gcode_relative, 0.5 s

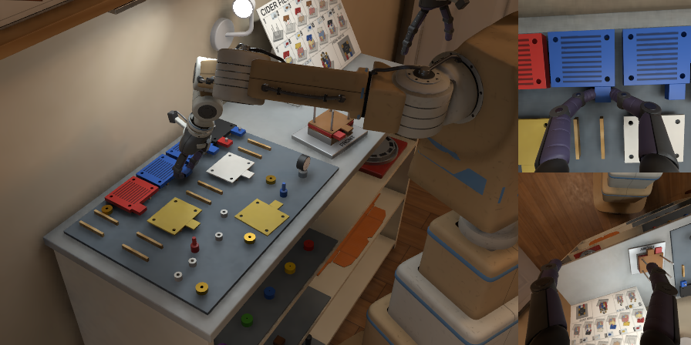R 387 -133 267, 0 0 -100, 0 100 0, 126, tips 0 -74 146, 0 74 147. L 521 479 30, 31 15 -94, 42 -91 0, 16, tips 0 14 145, 0 -19 146. Base. Camera -490 892 871, 67 -41 -62, -52 -85 0

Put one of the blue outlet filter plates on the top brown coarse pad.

T2 G91 G1 X-8.1 Y-6.0 Z64.0 A0.0 B0.0 C0.0 S1.5
